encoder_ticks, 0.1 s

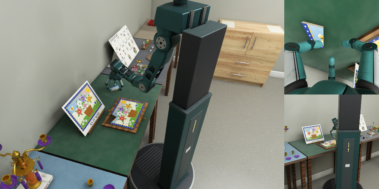R joints -8 14 93 -23 -79 -127, 509 41 44, 2 15 -99, -73 68 8, 58, tips 0 -37 143, 33 19 144, -33 19 143. Torso joints 675. Base. Camera -512 751 952, 56 -55 -62, -69 -72 2
1953,2203,3108,1782,1144,598,58,0,-37,143,33,19,144,-33,19,143,675,0,0,2048

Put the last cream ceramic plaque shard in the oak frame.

1993,2256,3015,1825,1212,585,58,0,-38,144,33,19,143,-33,19,143,675,0,0,2048
